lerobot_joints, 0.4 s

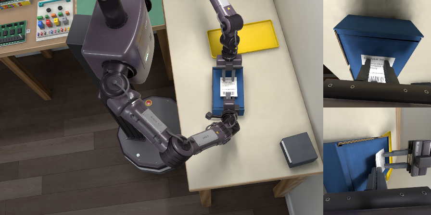R joints 73 37 -124 82 3 40 -35, 457 -11 94, -10 90 -43, -5 42 90, 0. L joints 66 45 -91 100 -52 -6 53, 449 79 90, 5 -42 -91, 99 11 0, 30. Torso joints 872. Base. Camera 466 -683 1561, -19 36 -91, 98 17 -14
{"right_j1.pos": 73.3, "right_j2.pos": 36.9, "right_j3.pos": -123.9, "right_j4.pos": 81.8, "right_j5.pos": 3.5, "right_j6.pos": 39.5, "right_j7.pos": -35.4, "right_grip.pos": 0, "left_j1.pos": 65.6, "left_j2.pos": 45.2, "left_j3.pos": -91.4, "left_j4.pos": 99.9, "left_j5.pos": -52.4, "left_j6.pos": -6.0, "left_j7.pos": 53.4, "left_grip.pos": 27, "t1.pos": 871.6, "forward.pos": 0.0, "left.pos": 0.0, "turn_left.pos": 0.0}

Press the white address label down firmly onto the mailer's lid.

{"right_j1.pos": 73.9, "right_j2.pos": 37.0, "right_j3.pos": -124.0, "right_j4.pos": 82.1, "right_j5.pos": 3.0, "right_j6.pos": 39.8, "right_j7.pos": -35.4, "right_grip.pos": 15, "left_j1.pos": 65.4, "left_j2.pos": 44.9, "left_j3.pos": -91.6, "left_j4.pos": 99.2, "left_j5.pos": -52.4, "left_j6.pos": -5.8, "left_j7.pos": 53.3, "left_grip.pos": 27, "t1.pos": 870.9, "forward.pos": -0.1, "left.pos": -0.1, "turn_left.pos": 0.0}
